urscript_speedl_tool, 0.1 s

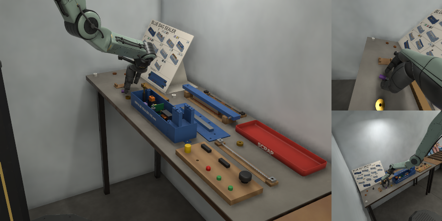R -177 644 1581, -33 94 -1, -7 -1 100, 17, tips 17 31 148, 20 81 150, 8 52 89, -13 48 80. Base. Camera 671, 1 43 90, 100 -2 0

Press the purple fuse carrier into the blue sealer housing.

speedl(in_tool([0.021, 0.003, -0.023, 0.01, -0.41, -0.05]), a=5)
rq_move(220)
set_thumb([0.000, 0.000, 0.000])
set_index([0.000, 0.000, 0.000])
set_middle([0.000, 0.000, 0.000])
set_ring([0.000, 0.000, 0.000])
set_base([0.000, 0.000, 0.00])
